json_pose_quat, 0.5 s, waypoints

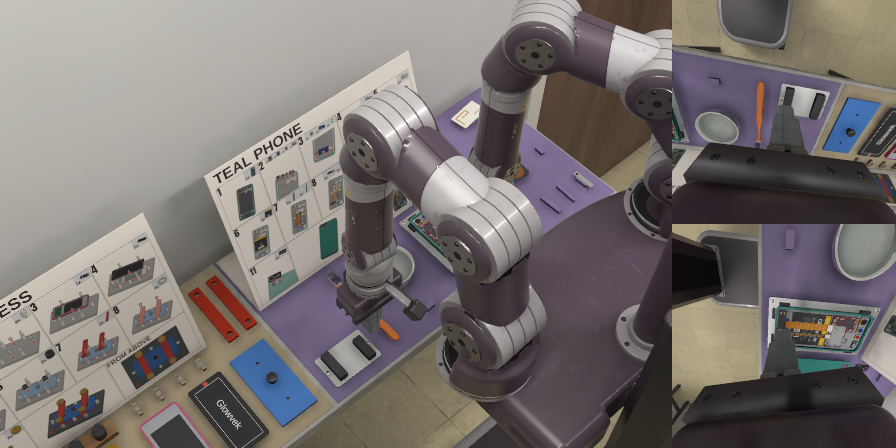R 286 -48 77, 0 1 -100, 96 27 1, 0. L 286 201 92, 1 0 -100, 1 100 0, 0. Base. Camera -296 679 1401, 48 -35 -81, -63 -77 -4
{"right": {"position": [0.286, -0.048, 0.077], "rotation": [0.001, -0.602, -0.798, -0.006], "gripper": 0.000}, "left": {"position": [0.286, 0.201, 0.092], "rotation": [0.003, 0.004, 1.000, 0.001], "gripper": 0.000}, "base": [0.000, 0.000, 0.000]}

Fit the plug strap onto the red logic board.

{"right": {"position": [0.284, -0.047, 0.083], "rotation": [0.005, -0.340, -0.941, -0.004]}}
